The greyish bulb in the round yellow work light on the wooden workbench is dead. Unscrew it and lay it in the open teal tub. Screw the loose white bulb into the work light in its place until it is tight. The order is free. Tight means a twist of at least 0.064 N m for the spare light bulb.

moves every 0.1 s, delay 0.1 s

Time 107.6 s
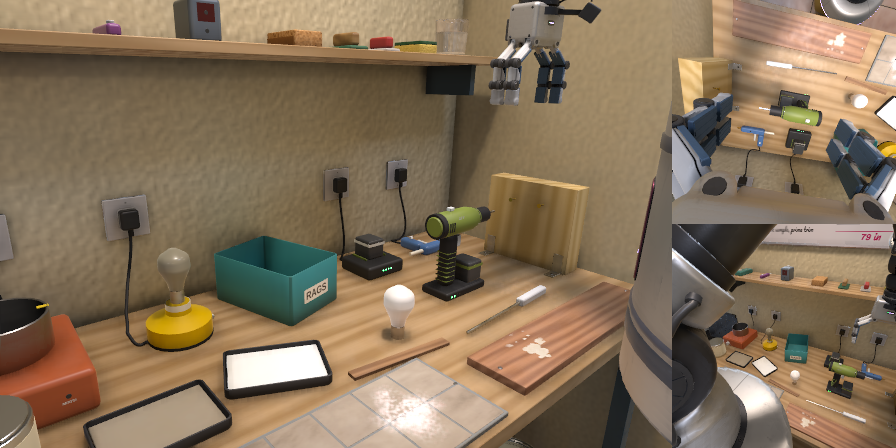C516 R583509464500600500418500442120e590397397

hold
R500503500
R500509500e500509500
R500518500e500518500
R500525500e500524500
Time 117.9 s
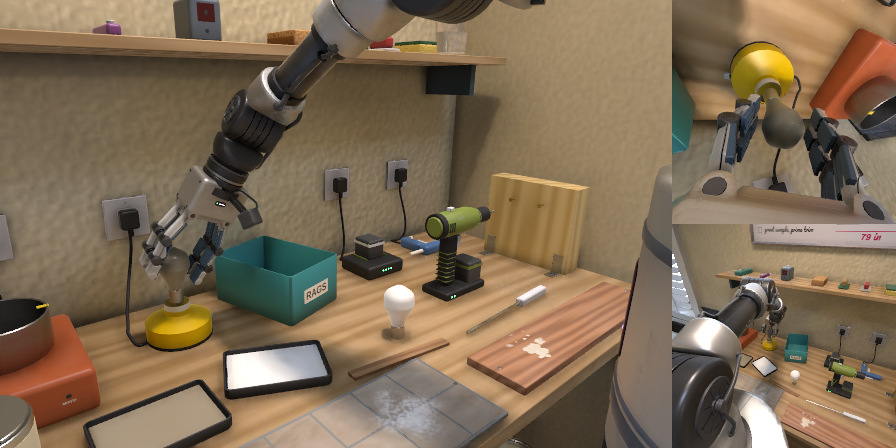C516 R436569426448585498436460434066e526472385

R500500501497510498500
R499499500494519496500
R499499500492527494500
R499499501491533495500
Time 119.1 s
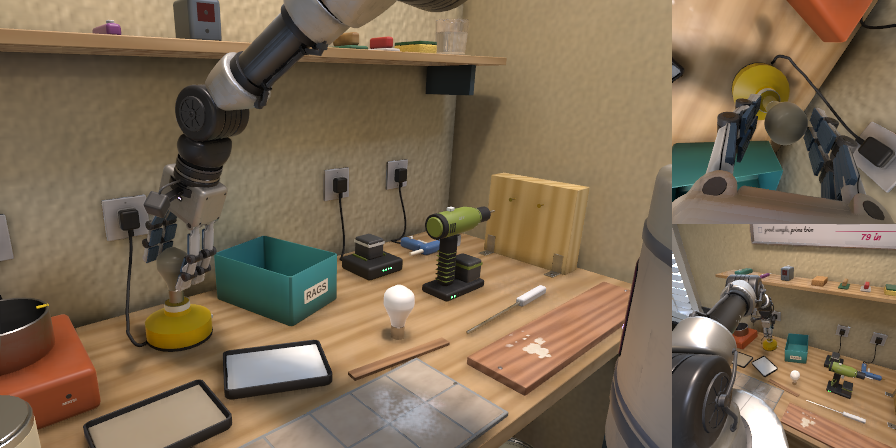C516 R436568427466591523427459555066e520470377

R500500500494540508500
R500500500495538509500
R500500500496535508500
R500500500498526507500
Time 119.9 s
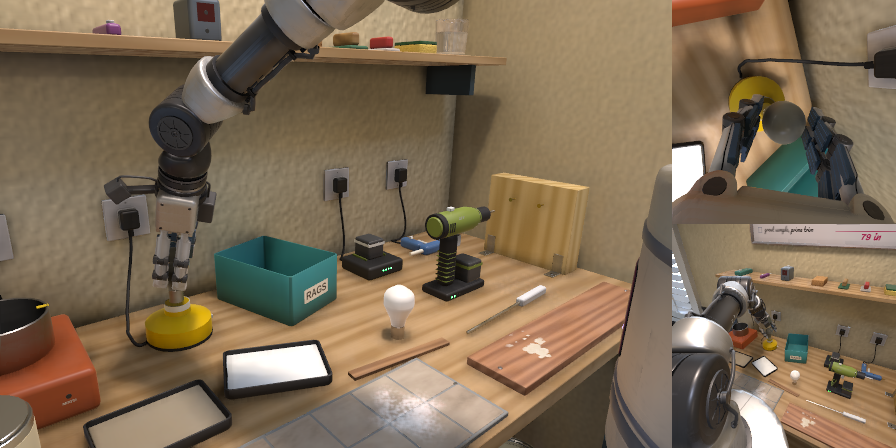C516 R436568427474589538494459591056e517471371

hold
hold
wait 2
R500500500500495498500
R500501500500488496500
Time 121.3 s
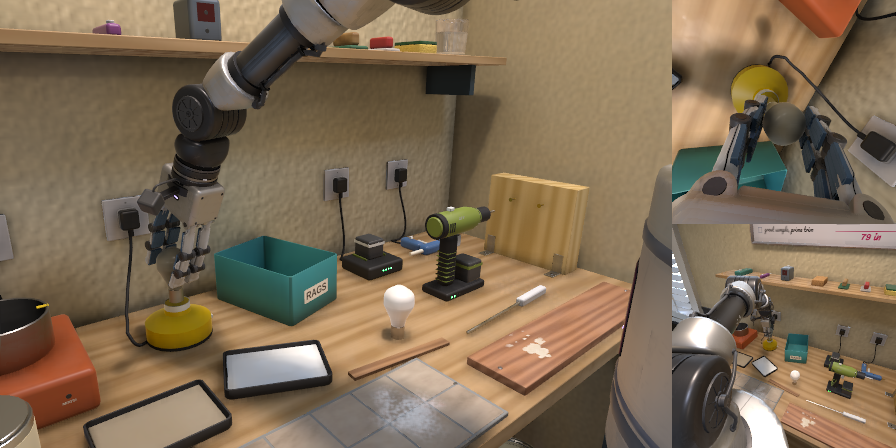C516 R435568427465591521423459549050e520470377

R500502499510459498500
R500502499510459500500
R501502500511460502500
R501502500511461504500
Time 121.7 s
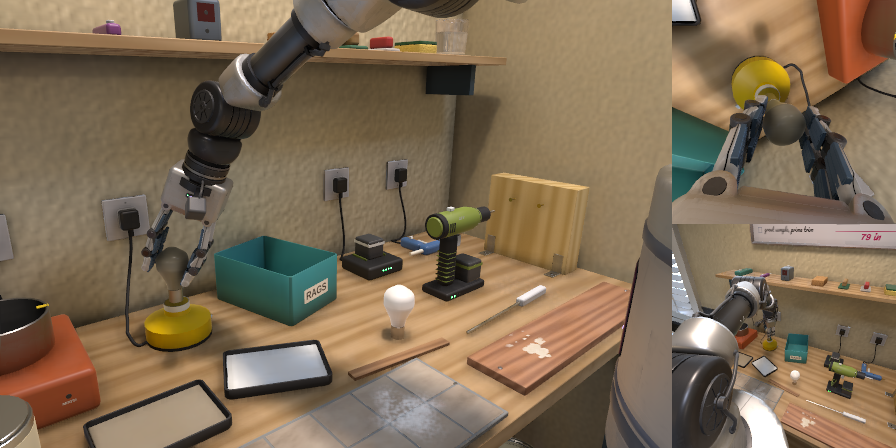C516 R435568427459591510409459493050e522471380

R500502500511464505500
R500503500510468506500
R500503500507475506500
R500502500504484505500
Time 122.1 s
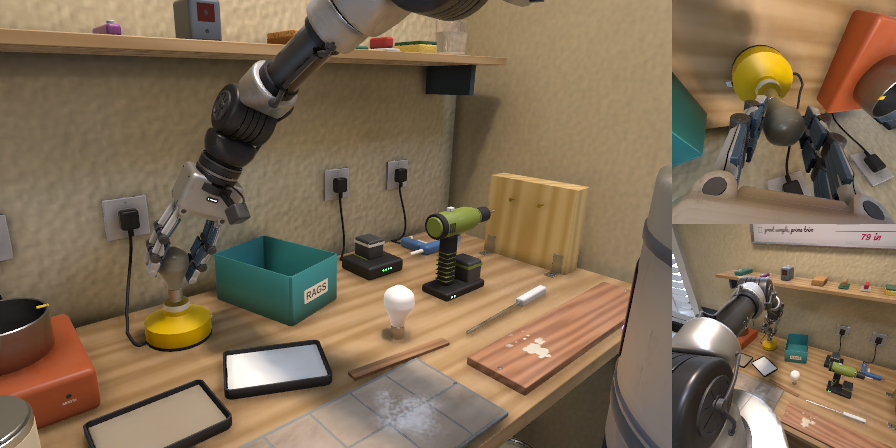C516 R436568427451587501428460444050e525471384

R500502500502492503500
R500502500501497502516
hold
R500502500
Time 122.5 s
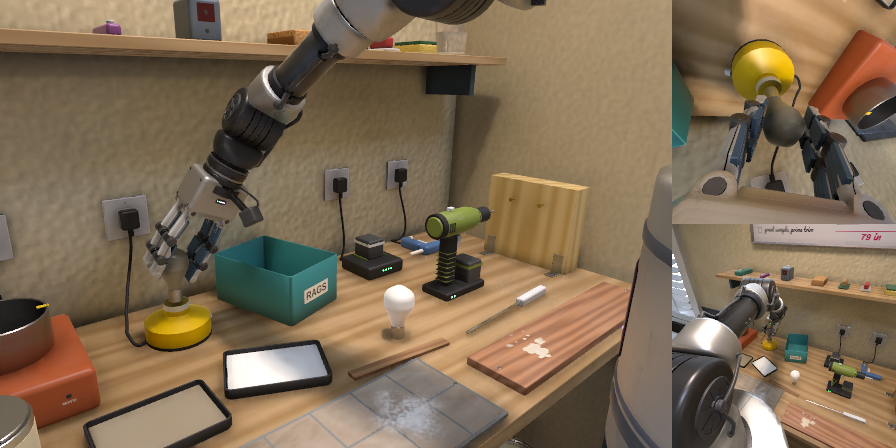C516 R436568427447585497439460432050e526472386

hold
hold
hold
hold
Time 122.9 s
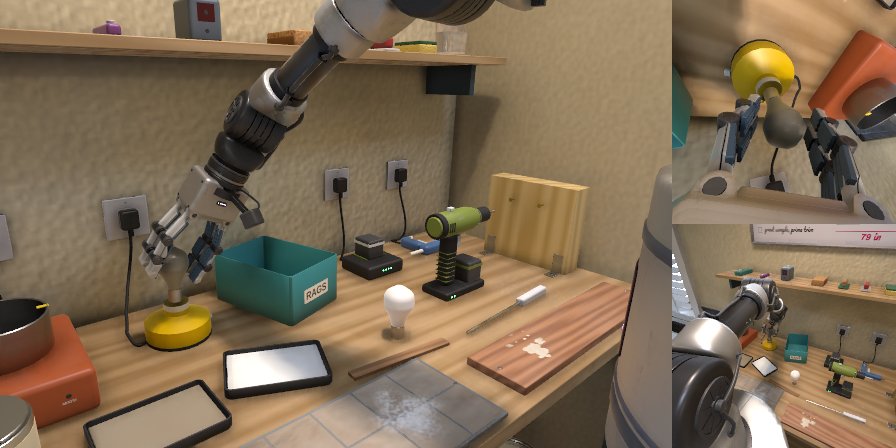C516 R436568427447585497439459432066e526472386

hold
R500500500498505498500
R500500500497510497500
R499499500494519495500
R499499500492527494500
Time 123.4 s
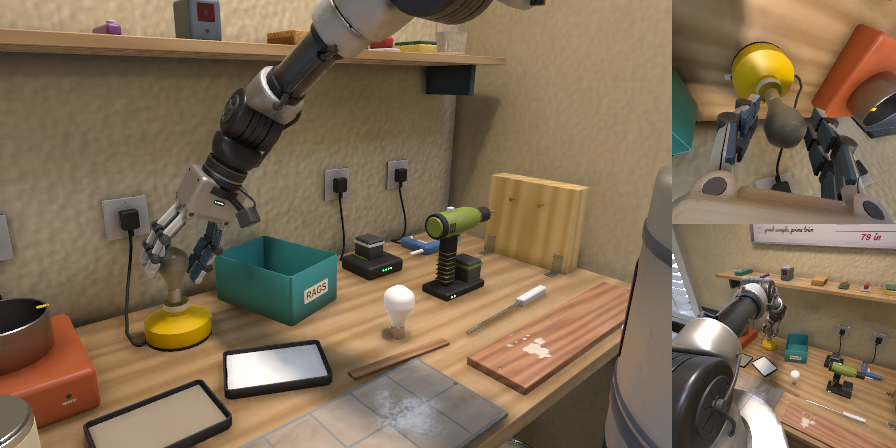C516 R436568427449586499432459439066e526472385

R499499501491534494500
R500499501490537496500
R500499500490539498500
R500499500490540499500
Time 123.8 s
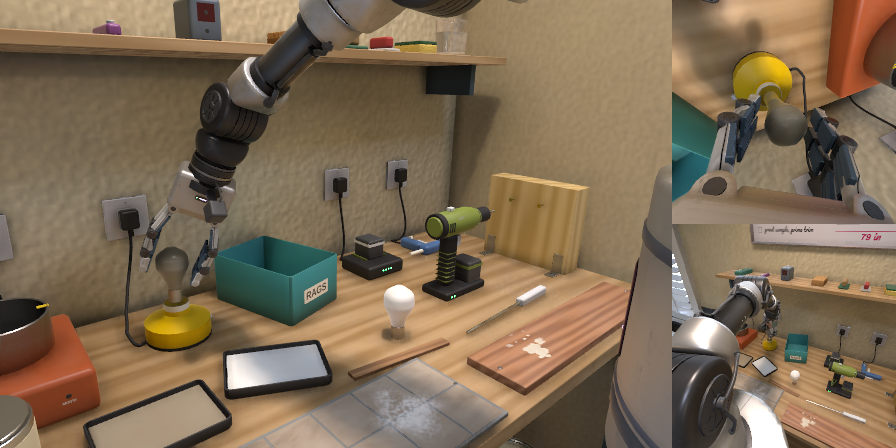C516 R436568427457590509410459484066e523470382

R499500500490541501500
R499500500490542502500
R500500500491542504500
R500500500492542505500
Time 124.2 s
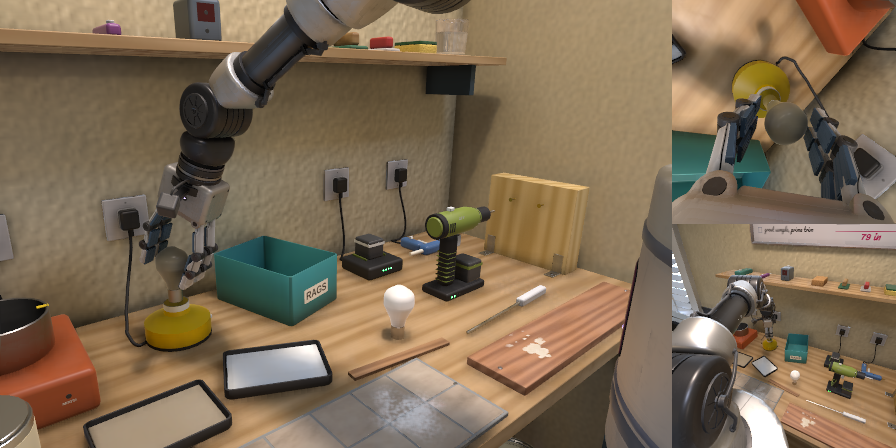C516 R436568427464591520419459541066e521470378

R500500500493542507500
R500500500494542508500
R500500500495539509500
R500500500496535509500
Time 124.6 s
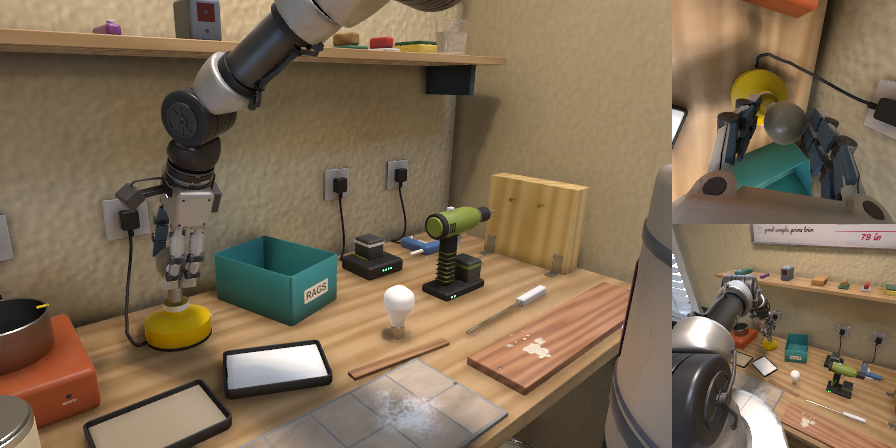C516 R436568427470590531460459582066e519470374

R500501500498527507500
R500500500499518505482
R500500500
R500499500500503501500
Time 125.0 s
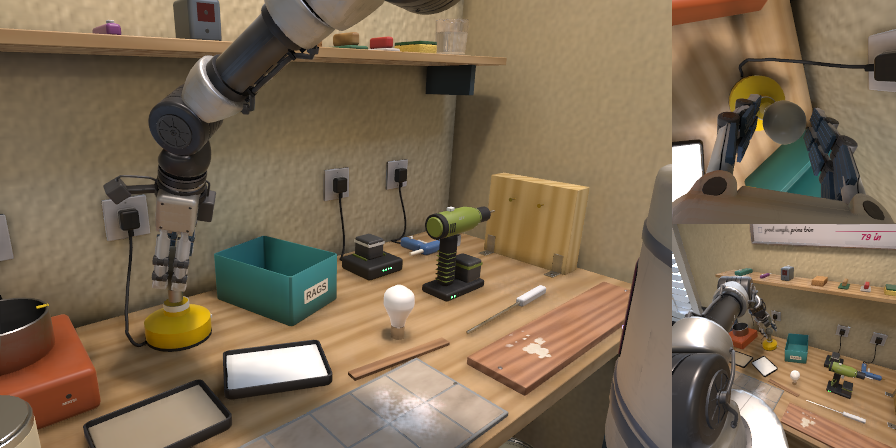C516 R436568427473589538493459591064e517471371

hold
hold
hold
hold
hold
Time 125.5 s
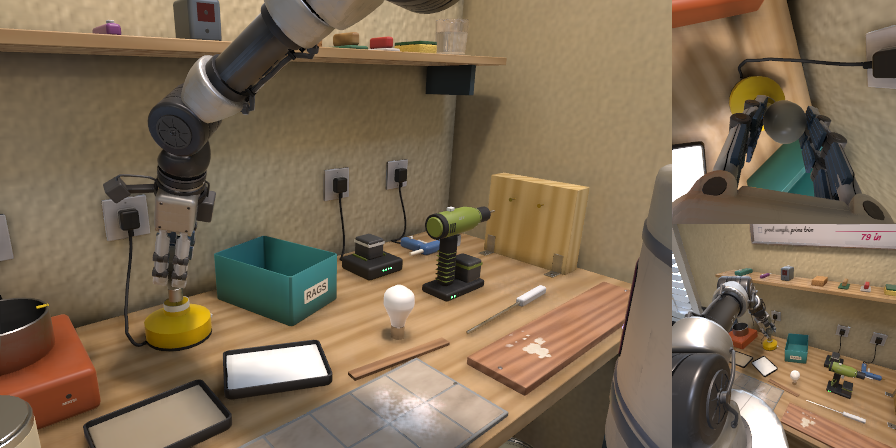C516 R436568427474589538495459591050e517471371

R499501500500495498500
R499501500500488496500
R500501500501478494500
R500501500502470492500
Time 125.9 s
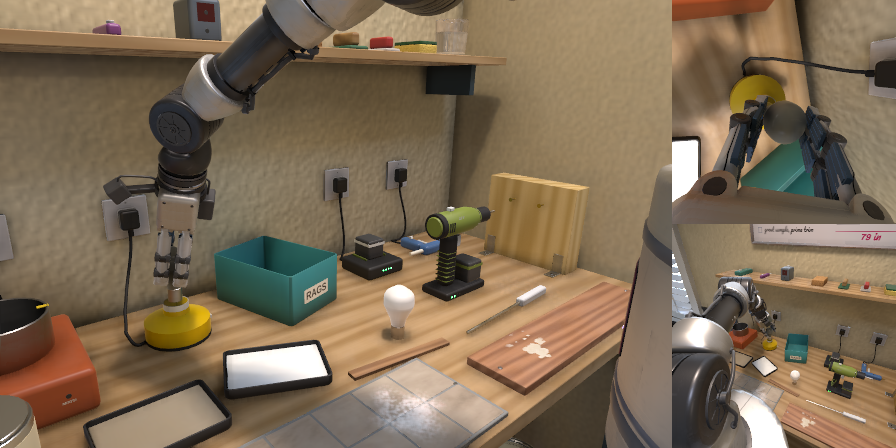C516 R435568427472589536483459590050e517471371

R500501501504464491500
R500501500505460492500
R500501500506459493500
R500502500508459494500
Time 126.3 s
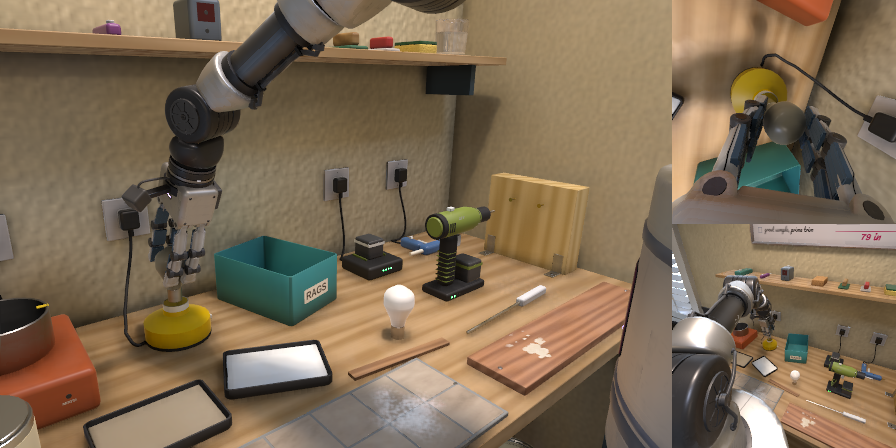C516 R435567427467591525437459566050e519470375

R500502500509458495500
R500502500510459496500
R500502500510459498500
R500502499511460500500
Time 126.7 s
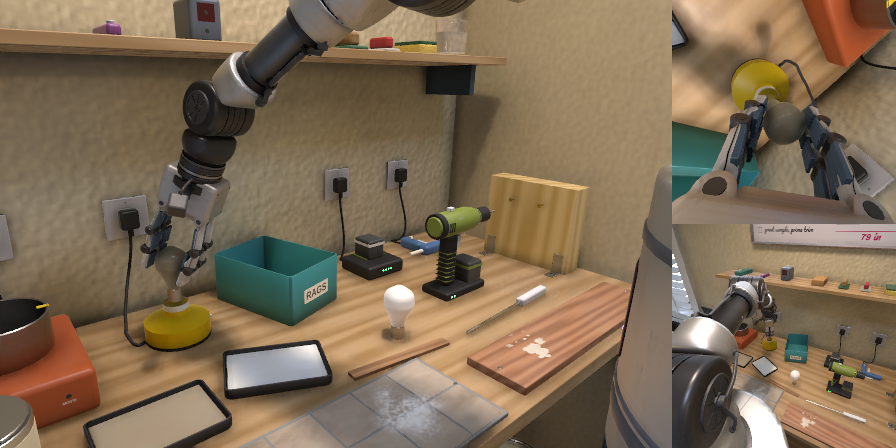C516 R435567427461591514410459515050e521471379

R501502500511460502500
R501503500511461503500
R501503500511464505500
R501503500510468506500
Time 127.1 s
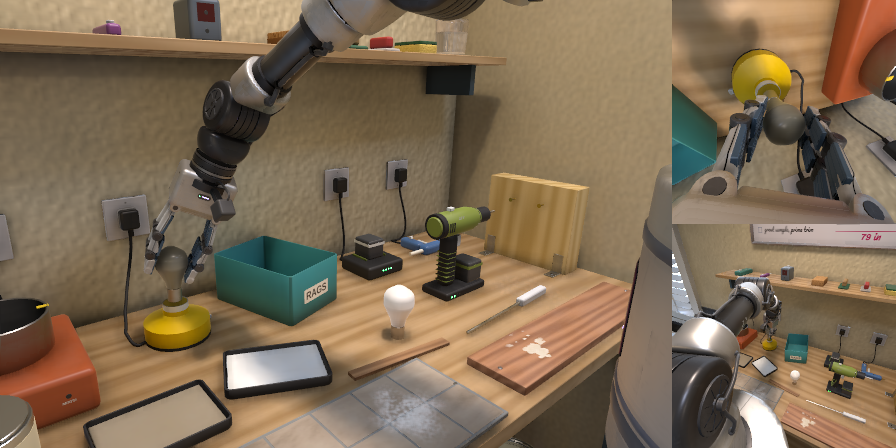C516 R435567427454589504418459459050e524471382

R501503500507475506500
R500503500504484505500
R500503500502492503500
R500503500501497501516
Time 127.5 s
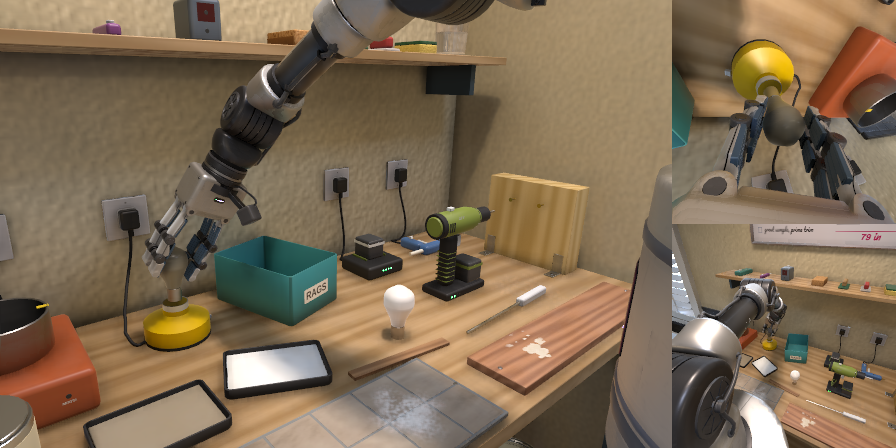C516 R435567427448585497438459433050e526472385

hold
hold
hold
hold
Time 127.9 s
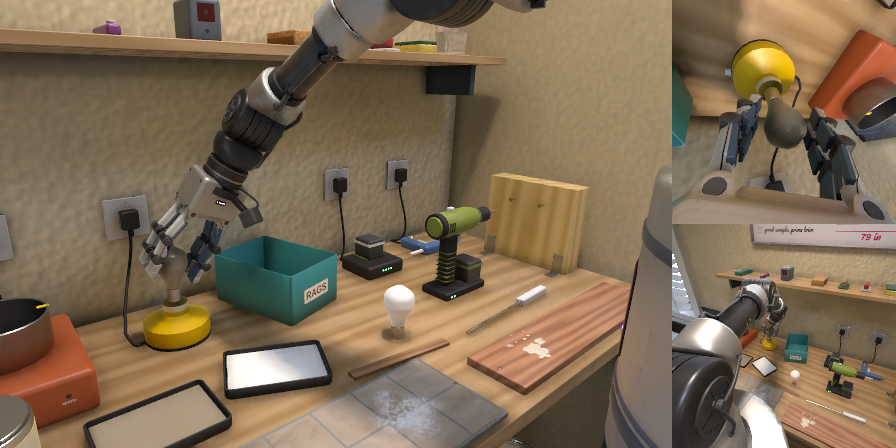C516 R436568427447585497439460432066e526473386

hold
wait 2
R500500500498505499500
R500500500497511497500
R500499500495519495500
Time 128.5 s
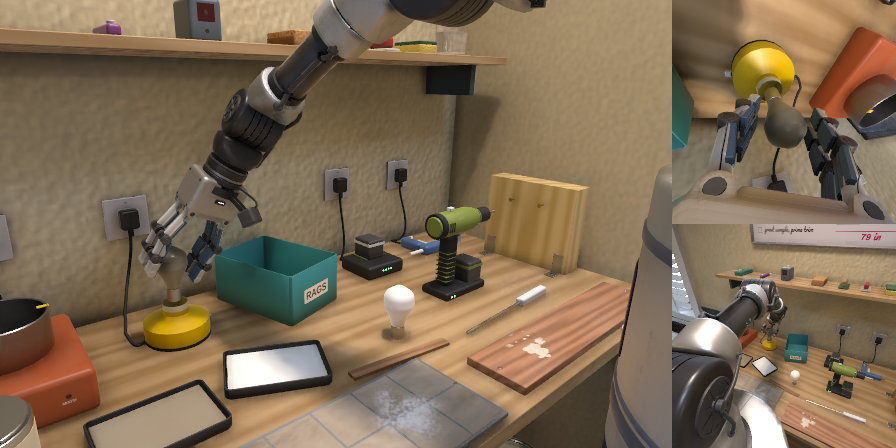C516 R436568427448585498436459436066e526472386

R500499500492527494500
R500499500490534495500
R500499501490537496500
R500499500489539497500
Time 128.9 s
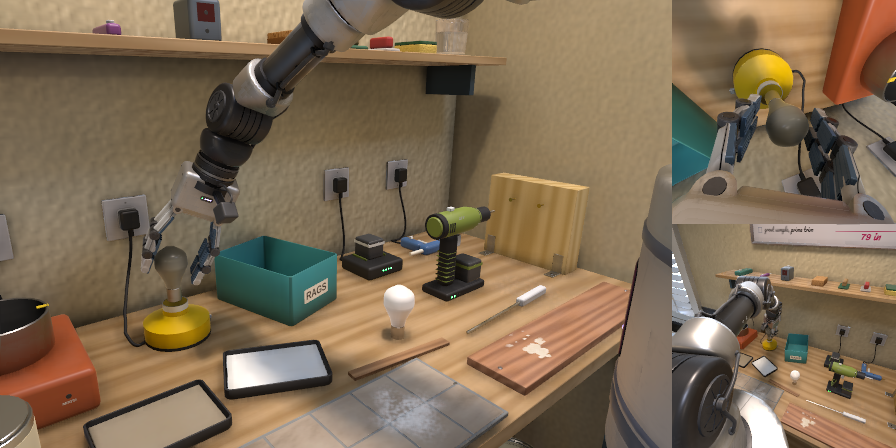C516 R436568427455589507414459471066e524471383

R501500500489540499500
R501501500490541501500
R500500500491542502500
R500500500491542504500
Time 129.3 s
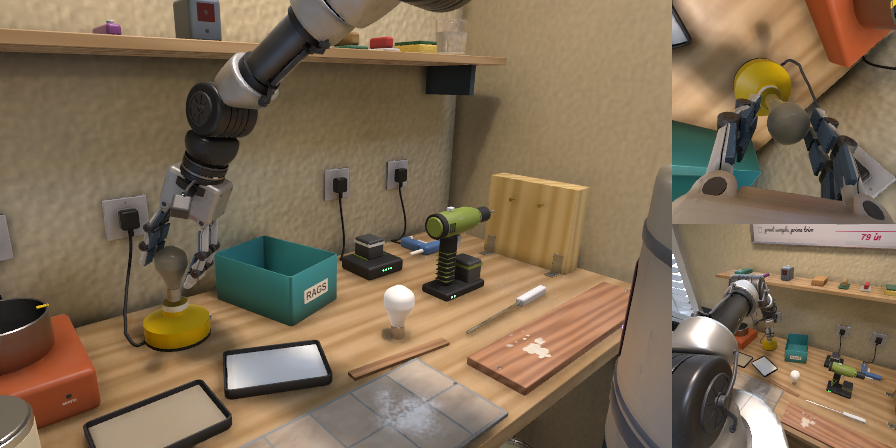C516 R436568427462591517413459528066e521470379

R500500500492542505500
R500500500493542506500
R499500500494542508500
R500500500495539509500
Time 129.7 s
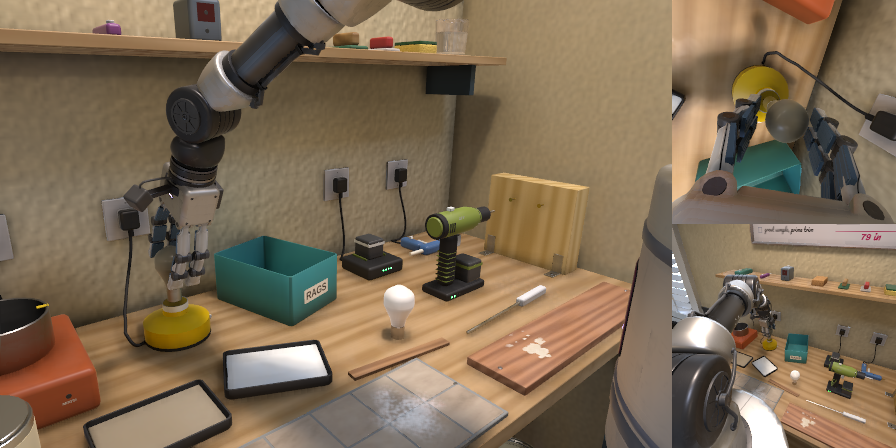C516 R436568427469591528448459575066e519470375

R500500500496535509500
R500500500498526507500
R500500499499517505482
R500500500500509502500
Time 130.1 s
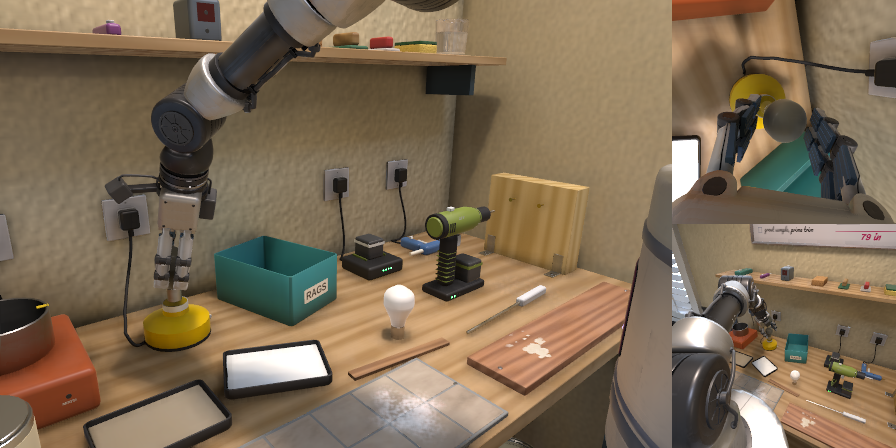C516 R436568427473589537489459591066e517470372

hold
hold
hold
hold
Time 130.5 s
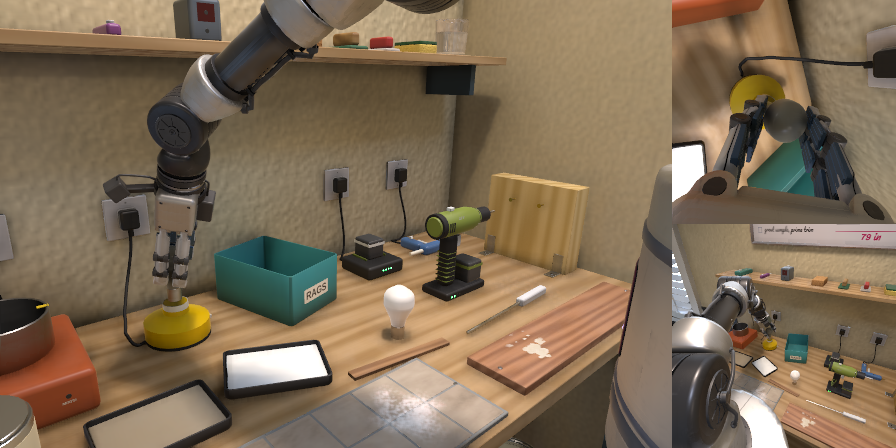C516 R436568427474589538494459591050e517471371

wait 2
R500501501500495499500
R499501501500489497500
R499501501503479491500
R499501501506470485500
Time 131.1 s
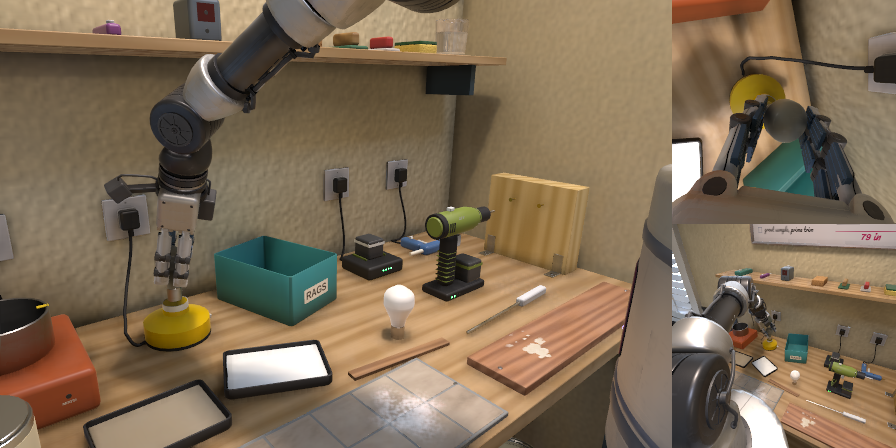C516 R436568427473589536487459590050e517471372

R498501500511461481500
R499501500515456481500
R499501500518453485500
R499502500518452489500
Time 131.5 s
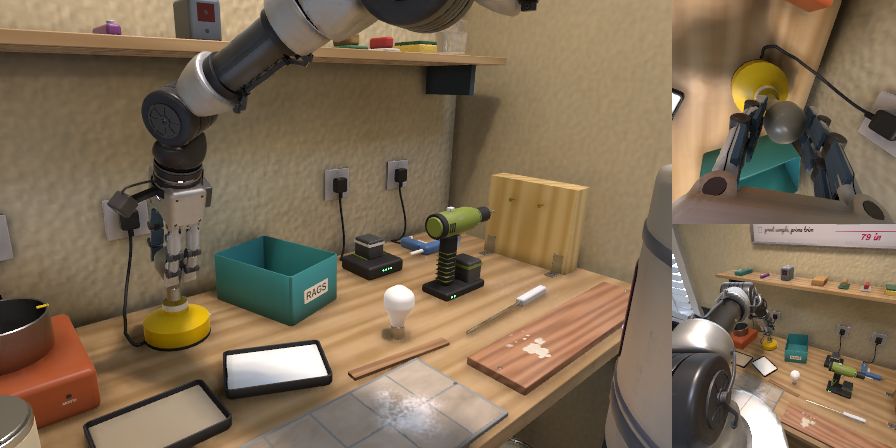C516 R435567427476591534436459565050e517475372

R499501499516453494500
R500501499513457497500
R500501499508466500500
R501501500504475500500
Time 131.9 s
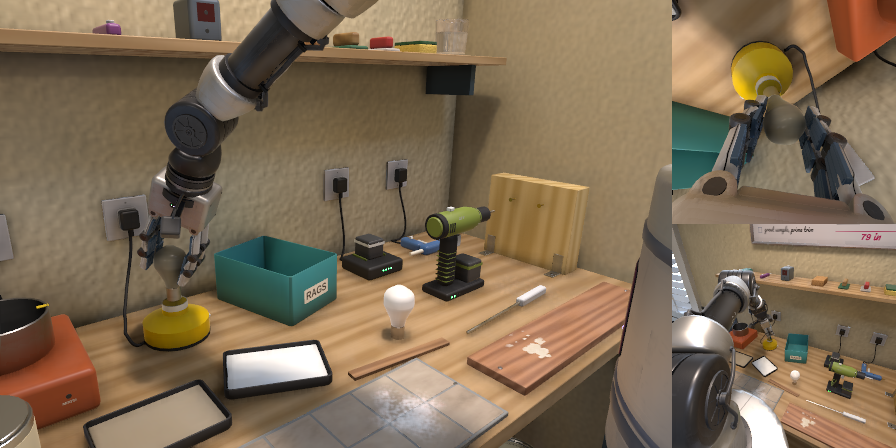C516 R434567427463586534409459503050e519466373

R501501501501481500500
R500500501500482500500
R500500501500481500500
R500500501500479500500
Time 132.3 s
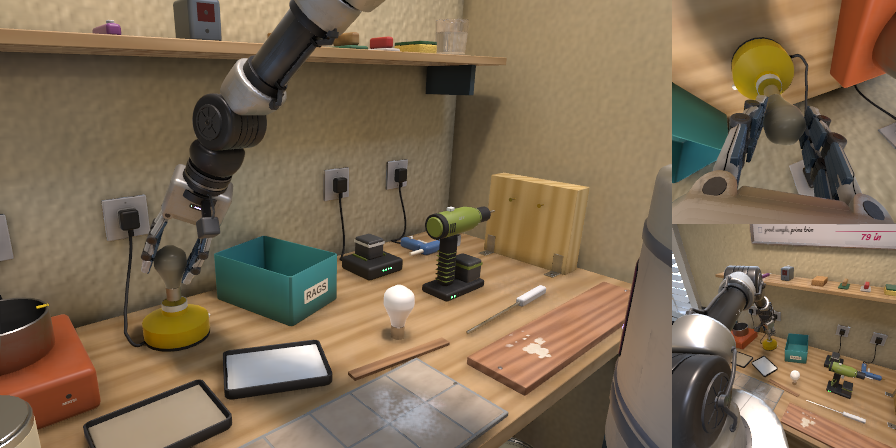C516 R435567427453585524413459473050e521464377

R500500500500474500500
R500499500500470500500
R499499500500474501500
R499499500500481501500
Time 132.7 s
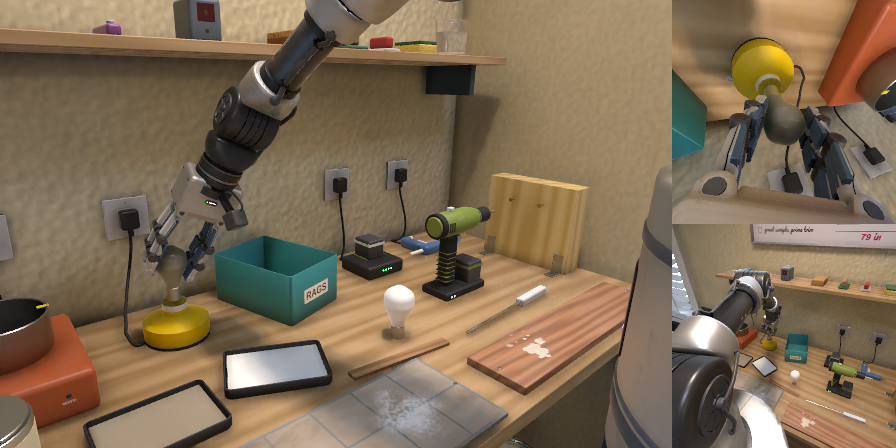C516 R435567427448585506427460445050e525468383

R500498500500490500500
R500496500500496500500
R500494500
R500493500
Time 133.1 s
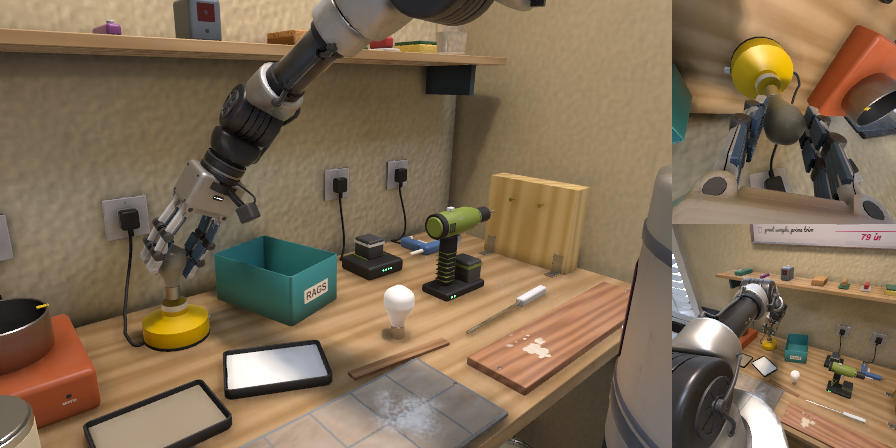C516 R435566427447585497439459432050e526472386

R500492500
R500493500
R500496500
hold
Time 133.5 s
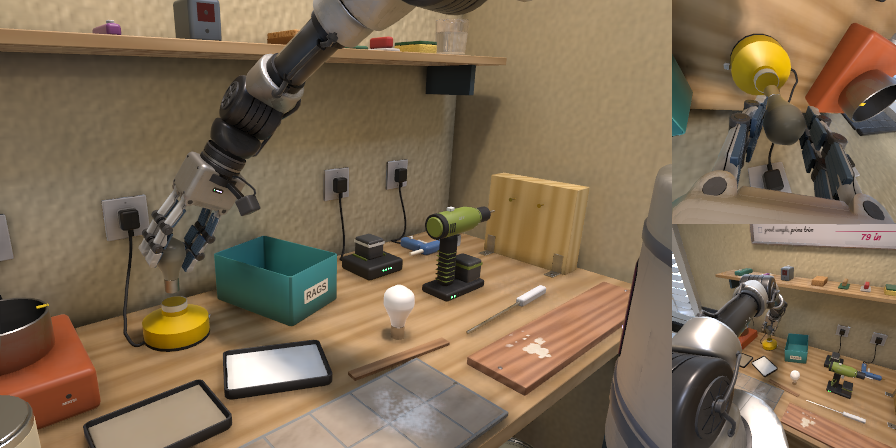C516 R435563427447585497439459433051e526469385

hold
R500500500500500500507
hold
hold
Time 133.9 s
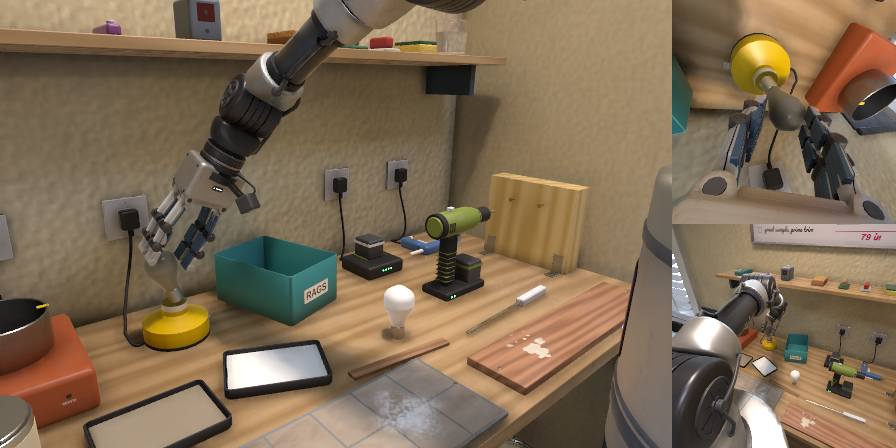C516 R435563427447585497439459433051e526469385

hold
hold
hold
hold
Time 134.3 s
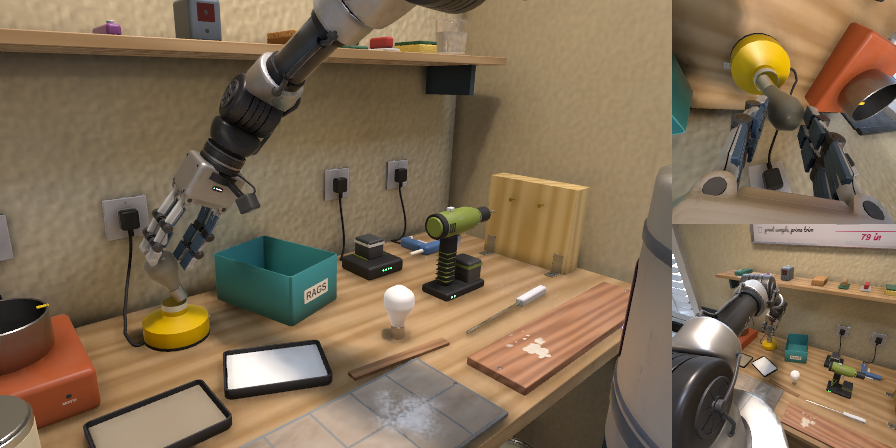C516 R435563427447585497439459433048e526469385

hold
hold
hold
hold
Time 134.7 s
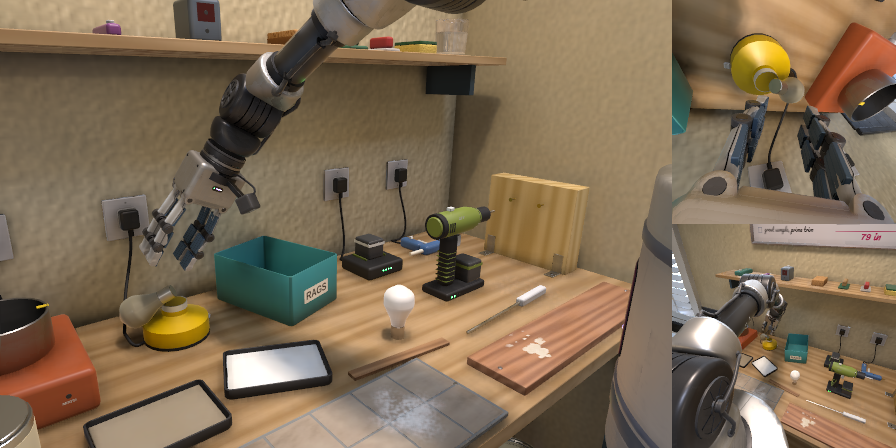C516 R435563427447585497439459433048e526469385

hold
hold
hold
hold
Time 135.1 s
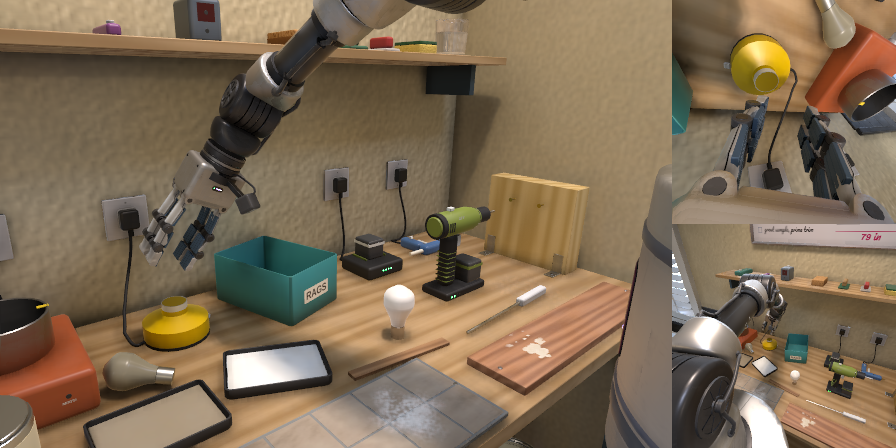C516 R435563427447585497439459433048e526469385

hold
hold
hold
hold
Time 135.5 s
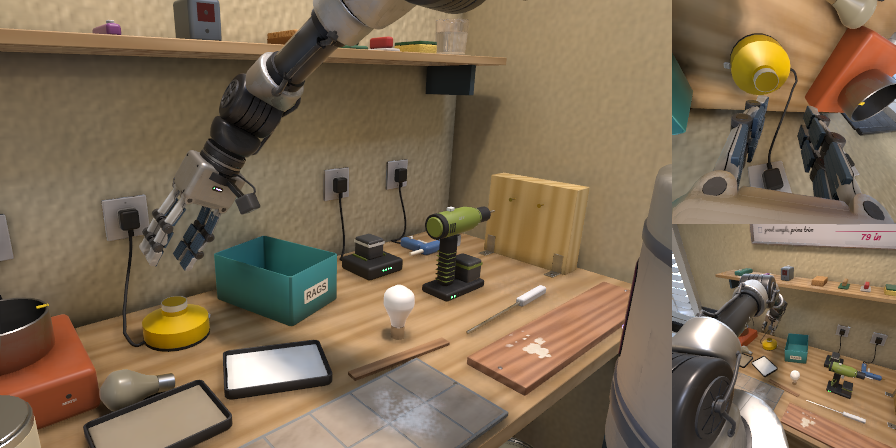C516 R435563427447585497439459433048e526469385

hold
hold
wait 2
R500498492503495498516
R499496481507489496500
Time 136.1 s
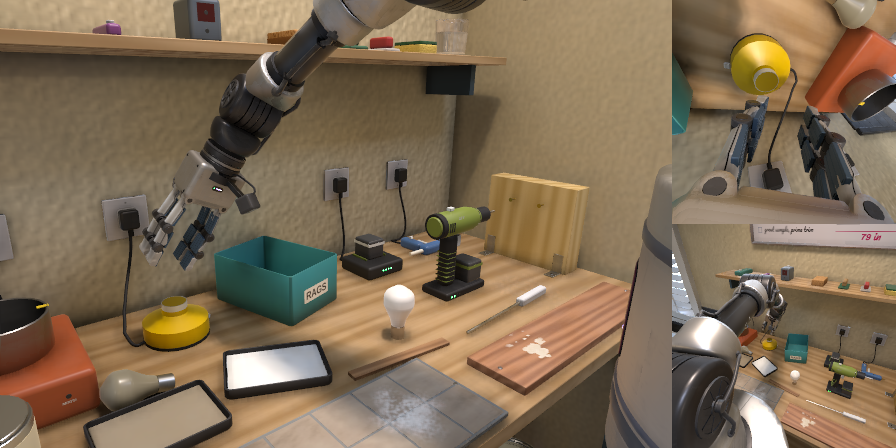C516 R435563427447585497439459433048e526469385

R498491464513477493500
R498488451517466490500
R497485440519456487500
R498485436519452486500
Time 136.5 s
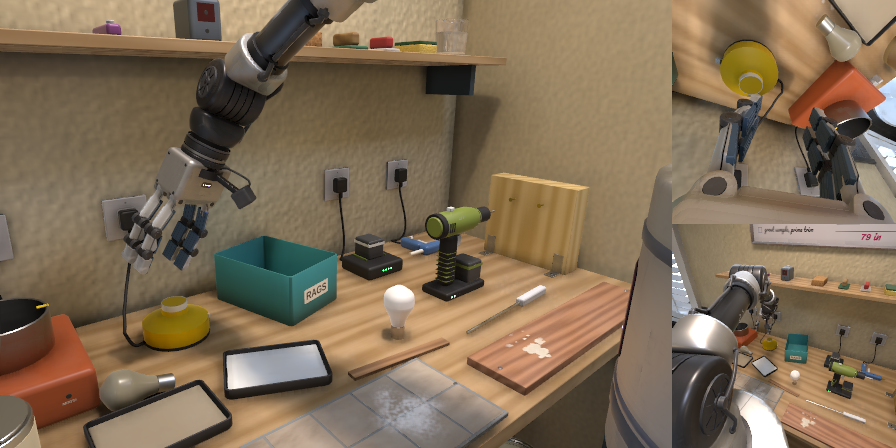C516 R434560414456590496459477412064e522461378

R498485437517452486500
R499487443513456487500
R499490458508468490500
R499494473504480494500
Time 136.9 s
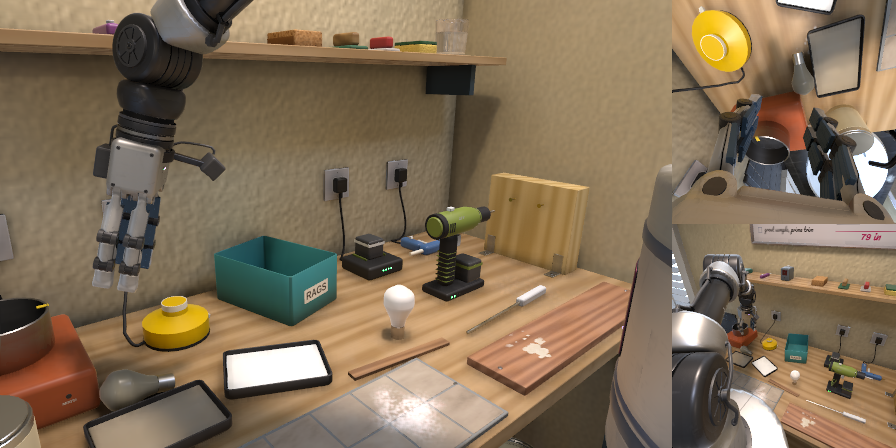C516 R432554389477597497521502402064e516456364

R500497487501490497500
hold
hold
hold
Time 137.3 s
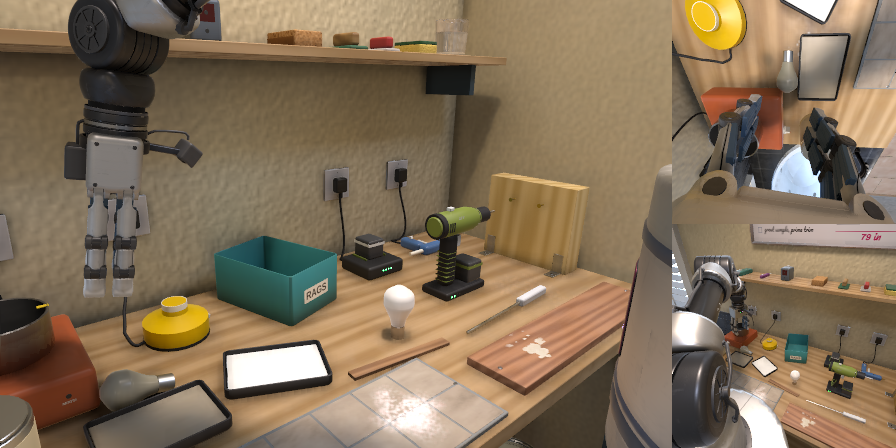C516 R432552382484599497540503408064e514457360

R500502500
R500507500e500506500
R500515500e500513500
R500523500e500520500
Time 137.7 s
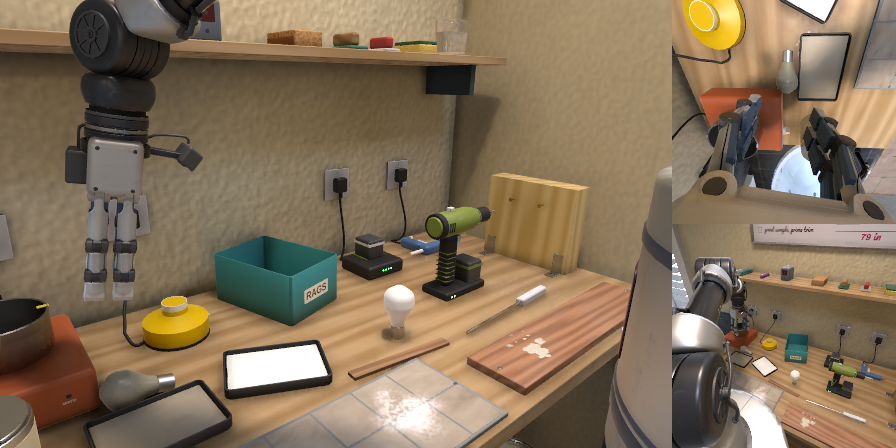C516 R432554382484599496540503408064e514458360

R499522500e500521499
R500520500e500519500
R500517500e501517500
R500518500e501518499
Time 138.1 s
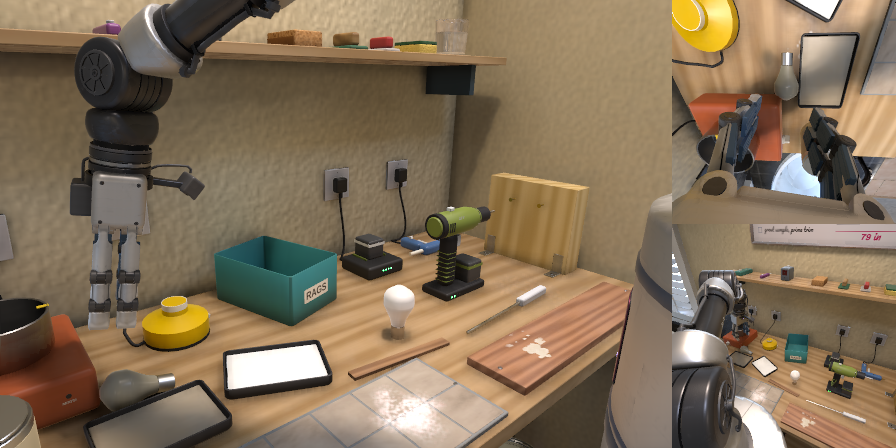C516 R432563382484599496539503408064e514466360

R500520500e501520500
R500520500e501519499
R500519500e501519500
R500519500e501519500
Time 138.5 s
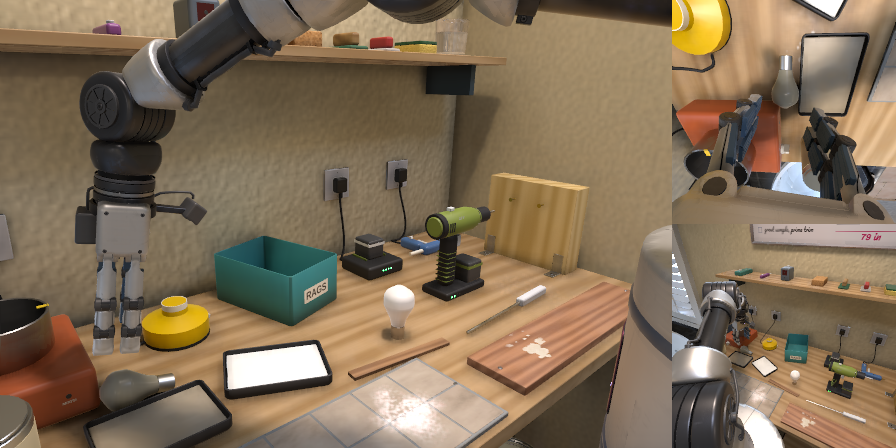C516 R432571382484599496539503408064e514474360

R500520500e501520500
R500520500e501520500
R500516500e501517499
R500509500e501510499
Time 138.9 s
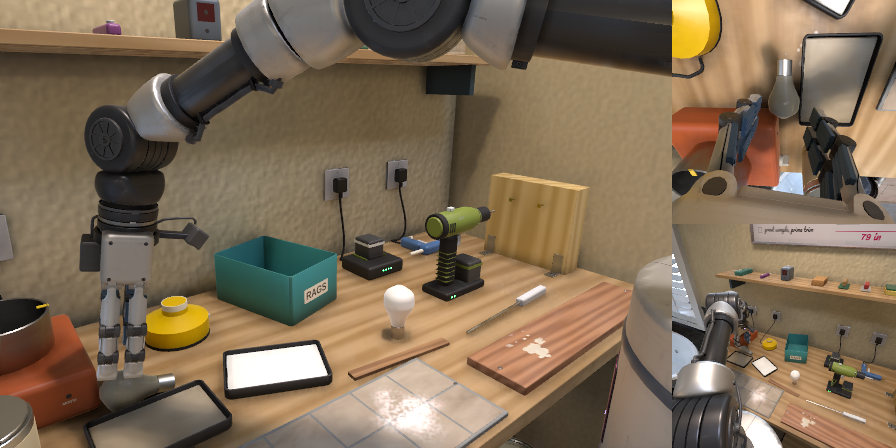C516 R432579382484599496539503408064e514483360

Re501504499
hold
hold
hold
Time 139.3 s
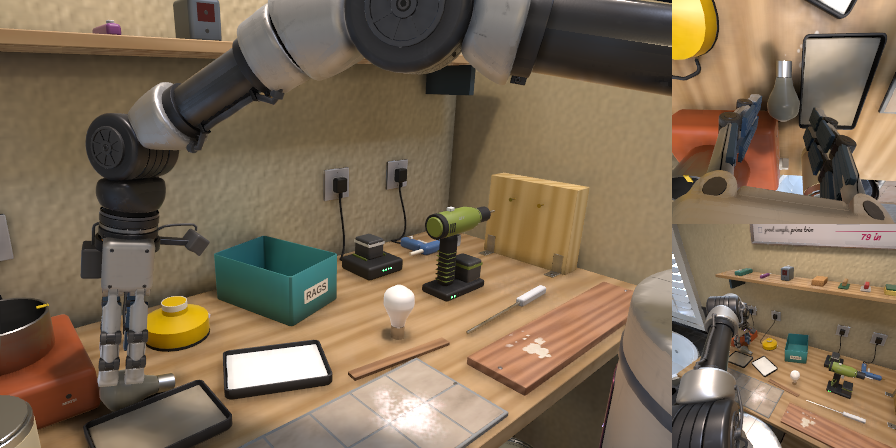C516 R432580382484599496539503408064e515485360

R500503500
R499505501
R499508501
R499510501
R499512501
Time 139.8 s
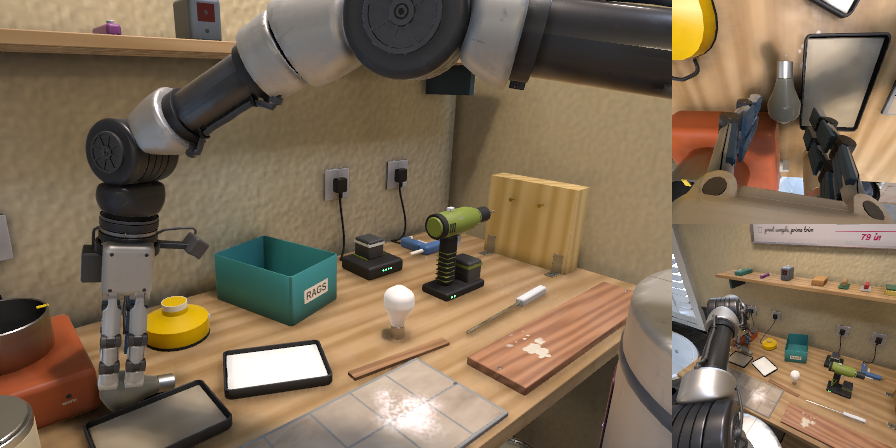C516 R432582382484599496539503408064e514487360

R498512502
R499513501
R499513501
R498511503
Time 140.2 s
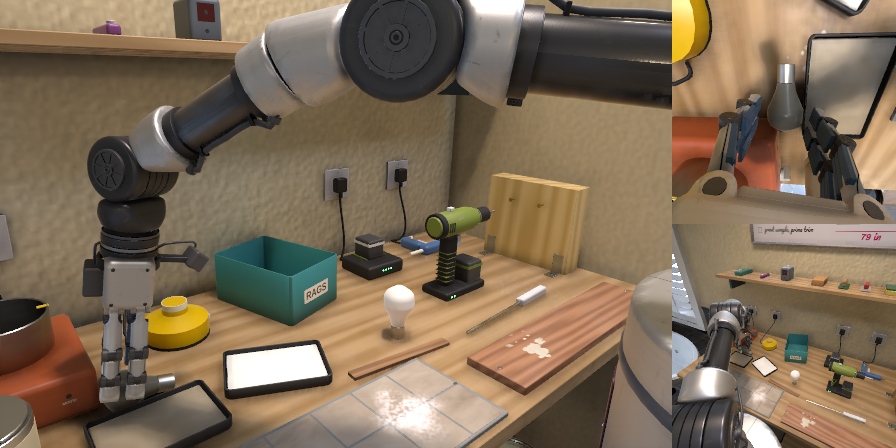C516 R432587383484599496539503408064e513492360

R498509506500500501500
R496505509500500502500
R495501511499499504500
R494500512498499505500
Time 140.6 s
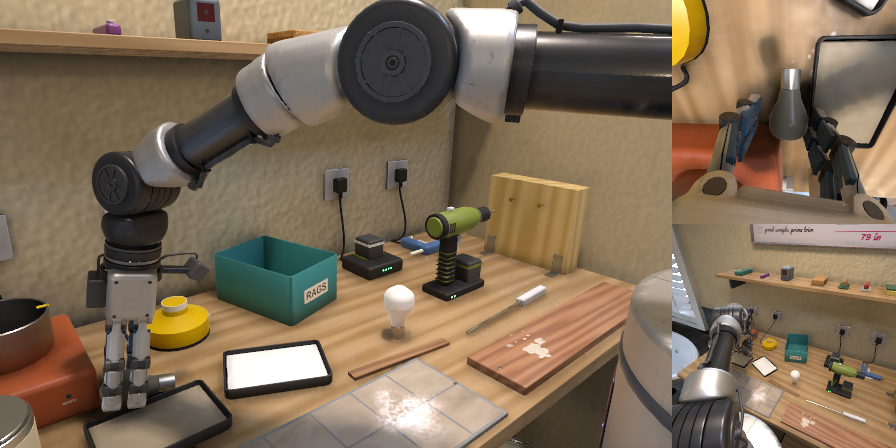C516 R431591385483598496540503408064e513496362

R495502512497499505500
R496505509498499505500
R497508507499499504500
R499510505
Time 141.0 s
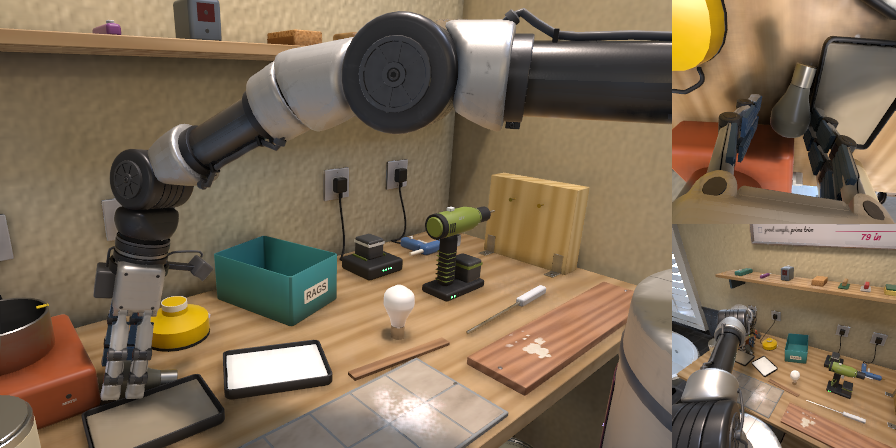C516 R429590389476597493541503409065e515498365

R499510504500500501500
R500508502
hold
hold
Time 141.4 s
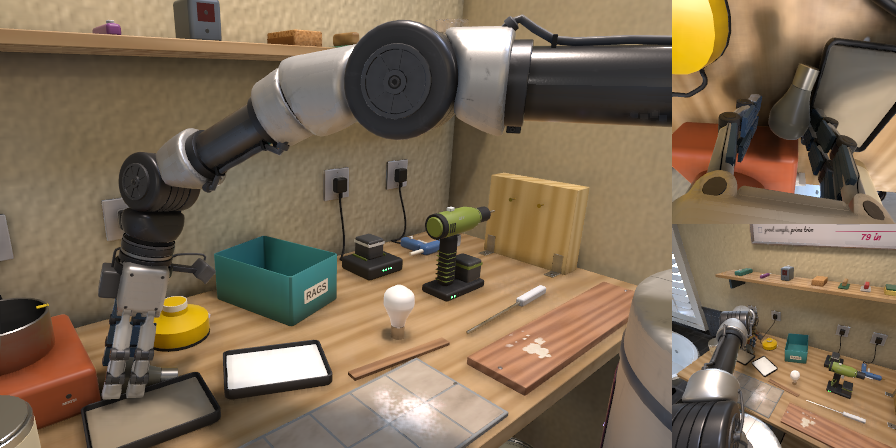C516 R428591390474596491541503409065e515500366

R501508500501500500506
R502507498501500500516
R504507497
R506506496502500500518
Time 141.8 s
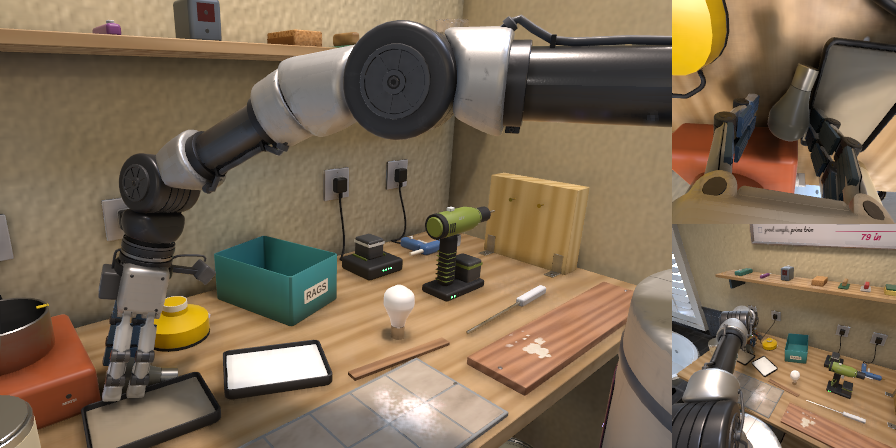C516 R428592390474596491541502409074e515499366

R505503495
R504502495501500500505
R502501497
hold
